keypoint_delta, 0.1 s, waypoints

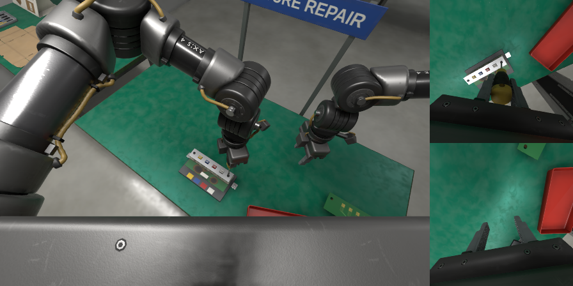R 298 566 283, 0 100 0, 0 0 -100, 55. L 52 521 244, 0 100 0, 20 0 -98, 33. Base. Head 0 60. Camera 1528, 0 87 50, 100 0 0

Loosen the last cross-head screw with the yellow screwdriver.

R501500500498499499498499499 L500501500505500539495500460 B500500500 E503499
